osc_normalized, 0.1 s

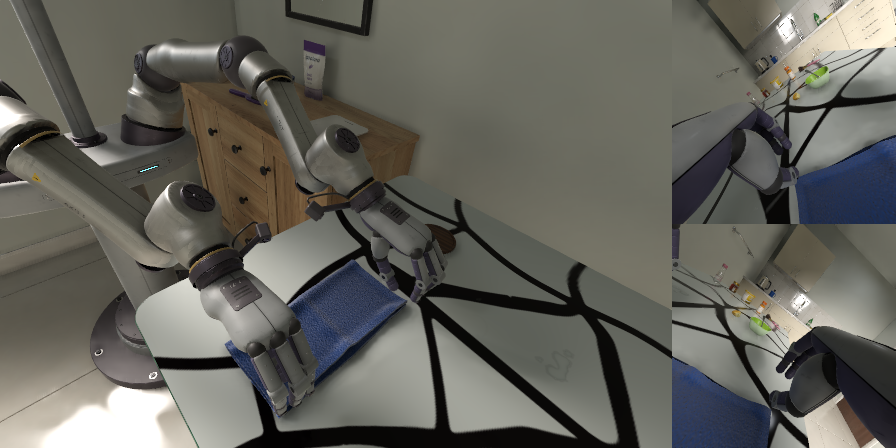R 840 -14 73, 47 -3 -88, 88 -5 48, 28, tips 16 29 137, 24 74 138, 5 74 138, -14 74 134. L 851 220 69, 31 3 -95, -95 -8 -31, 28, tips 17 -29 136, 24 -74 138, 6 -74 138, -14 -75 134. Camera 990 -129 476, -51 59 -63, 71 70 7

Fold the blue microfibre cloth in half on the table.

[-0.103, -0.010, 0.048, 0.003, 0.055, 0.009, 0.47, 0.000, 0.000, 0.000, 0.000, 0.000, 0.000, 0.000, 0.000, 0.000, 0.000, 0.000, 0.000, -0.097, 0.016, 0.050, 0.002, 0.036, -0.012, 0.46, 0.000, 0.000, 0.000, 0.000, 0.000, 0.000, 0.000, 0.000, 0.000, 0.000, 0.000, 0.000]
